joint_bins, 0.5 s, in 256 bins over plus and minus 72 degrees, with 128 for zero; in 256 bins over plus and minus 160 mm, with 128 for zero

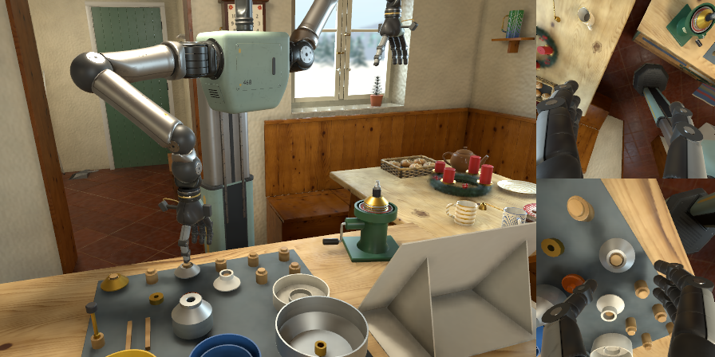R joints 88 77 -125 113 -56 -13 -5, 357 -419 93, -1 2 -100, -60 80 2, 82, tips 0 -52 145, 23 48 147, 0 49 147, -23 49 147. L joints 9 141 6 115 -78 52 -151, 364 428 567, 0 0 -100, 0 -100 0, 126, tips 0 76 145, 23 -74 147, 0 -74 147, -23 -74 147. Torso joints 920. Base. Camera 1231 -857 607, -74 60 -31, 63 77 -2

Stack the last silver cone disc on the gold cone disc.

125 131 127 124 133 128 120 167 128 128 128 128 128 128 128 128 128 128 128 128 128 128 128 128 128 128 128 255 128 128 128 128 128 128 128 128 128 128 128 128 128 128 128 128
